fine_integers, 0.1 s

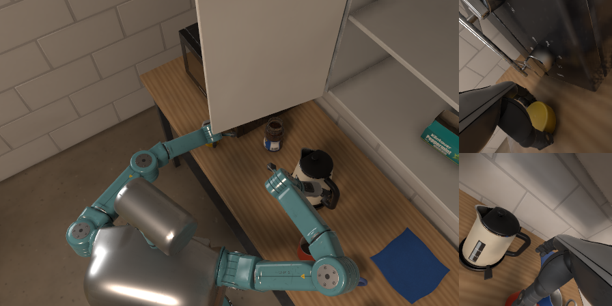R 357 -405 1134, 1 0 -100, 43 -91 1, 96, tips 15 -12 123, 21 106 124, 4 106 125. L 675 8 898, 0 -1 -100, -87 -50 0, 59, tips 15 -9 124, 21 -83 125, 4 -83 125. Camera -227 -322 2346, 50 14 -86, 22 -98 -3
35669,-40537,113375,30614,6833,117,9600,1502,-1202,12307,2121,10563,12425,405,10632,12533,67485,757,89768,27186,-15675,77,5883,1540,-890,12443,2079,-8258,12492,388,-8288,12491

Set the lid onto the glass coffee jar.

35672,-40531,113377,30614,6833,117,9600,1500,-1198,12309,2123,10560,12426,403,10630,12534,67258,879,90604,27189,-15673,81,4436,1606,-2231,12358,2073,-7376,12430,415,-7727,12404
